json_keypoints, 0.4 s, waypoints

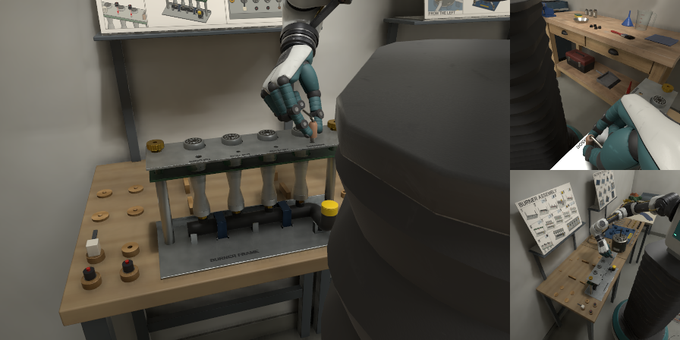R 250 -293 201, -49 25 -84, 44 90 1, 2, tips 15 34 124, 16 57 126, 7 45 63, -10 43 56, -22 42 50. Base. Camera 117 241 393, 35 -83 -44, -92 -39 -2
{"arm": {"points": [308.9, -323.1, 301.1, 245.6, -303.5, 200.4, 255.4, -283.4, 200.7], "thumb": [15.3, 33.8, 124.2], "index": [15.8, 57.3, 125.9], "middle": [6.7, 45.0, 62.8], "ring": [-10.3, 42.8, 55.8], "little": [-22.0, 42.0, 50.5]}, "base": [0.0, 0.0, 0.000]}

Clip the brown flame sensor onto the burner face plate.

{"arm": {"points": [309.1, -323.7, 296.6, 246.3, -303.0, 195.9, 255.2, -284.9, 196.2], "thumb": [16.9, 47.0, 120.2], "index": [18.0, 44.1, 121.3], "middle": [6.7, 45.0, 62.7], "ring": [-10.5, 43.0, 55.7], "little": [-21.7, 42.0, 50.3]}, "base": [0.0, 0.0, -0.001]}
